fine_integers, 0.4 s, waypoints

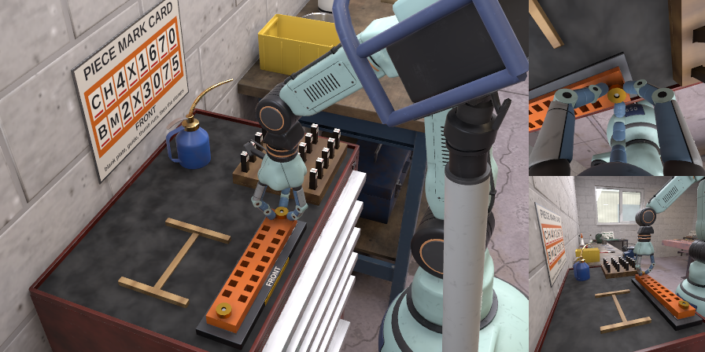R 307 -32 63, 0 0 -100, -77 -64 0, 27, tips 0 -23 146, 21 7 146, -13 13 146. Base. Camera -55 838 933, 32 -70 -64, -92 -40 -2
30683,-3191,6333,28383,-13396,28,2656,0,-2291,14614,2071,746,14650,-1349,1326,14551,0,0,0

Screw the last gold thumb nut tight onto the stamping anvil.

30702,-3170,8671,28346,-13473,43,3163,0,-2415,14666,2268,1081,14652,-1882,1348,14556,0,2,1
